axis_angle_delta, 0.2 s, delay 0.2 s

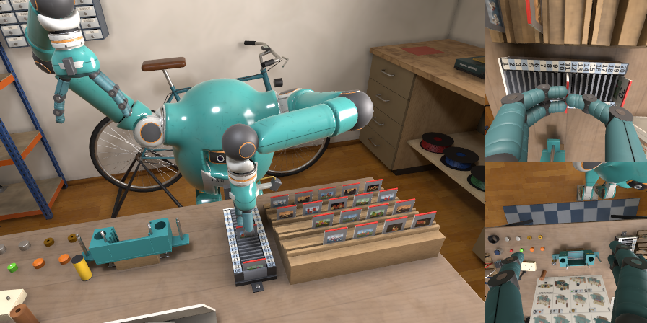R 311 -310 324, 0 0 -100, 0 100 0, 126, tips 0 -75 146, 12 74 147, -12 74 147. L 496 -2 67, 0 0 -100, 100 -1 0, 0, tips 0 9 129, 12 -6 130, -12 -6 130. Base. Camera 1010 -64 598, -83 11 -55, 17 98 -6

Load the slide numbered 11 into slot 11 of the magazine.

right position: 0.0 0.0 0.0
left position: 0.1 0.0 -1.2; rotation: -0.72 0.16 0.67 0.1; thumb: 0.0 -1.0 -0.7; index: 0.0 0.9 -0.5; middle: 0.0 0.9 -0.5
base: 0.0 0.0 0.0
